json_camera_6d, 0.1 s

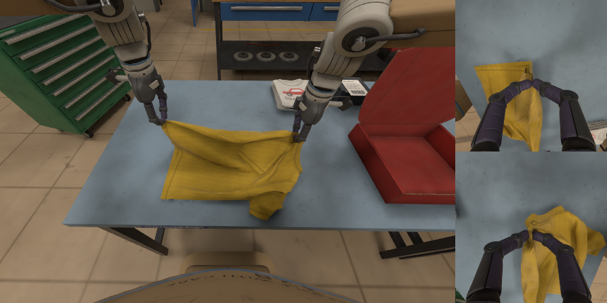R 202 -49 513, 0 54 84, -12 84 -53, 0, tips 0 -10 144, 0 7 143. L -183 -94 490, 0 53 85, 7 -84 53, 0, tips 0 9 144, 0 -6 143. Base. Head 0 52. Camera 484, 0 -61 -79
{"right": {"position": [0.202, -0.049, 0.513], "rotation": [0.993, 0.101, -0.064, -0.119, 0.838, -0.533], "gripper": 0.000, "thumb": [0.000, -0.010, 0.144], "index": [0.000, 0.007, 0.143]}, "left": {"position": [-0.183, -0.094, 0.490], "rotation": [-0.997, -0.058, 0.041, 0.071, -0.843, 0.533], "gripper": 0.000, "thumb": [0.000, 0.009, 0.144], "index": [0.000, -0.006, 0.143]}, "base": [0.000, 0.000, 0.000], "head": [-0.001, 0.907]}

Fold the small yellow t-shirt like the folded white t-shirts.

{"right": {"position": [0.201, -0.052, 0.505], "rotation": [0.996, 0.069, -0.048, -0.084, 0.850, -0.520], "gripper": 0.000, "thumb": [0.000, 0.009, 0.134], "index": [0.000, -0.020, 0.128]}, "left": {"position": [-0.184, -0.098, 0.475], "rotation": [-0.999, -0.045, 0.030, 0.054, -0.853, 0.519], "gripper": 0.000, "thumb": [0.000, -0.009, 0.134], "index": [0.000, 0.020, 0.127]}, "base": [0.000, 0.000, 0.000], "head": [-0.001, 0.907]}
